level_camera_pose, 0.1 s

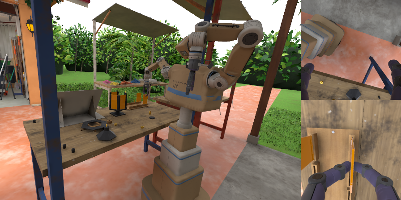R -27 372 1719, 0 100 0, 72 0 -69, 0, tips 0 -6 146, 0 8 146. L 208 105 704, 0 100 0, -40 0 -92, 126, tips 0 75 146, 0 -74 147. Base. Camera 515, 2 24 97, 100 -9 0
R493593680500600500572500431000t500500500i500500500 L552526426500600500460500408126t500500500i500500500 B500500500

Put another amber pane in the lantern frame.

R493585680500600500572500431000t500524485i500464475
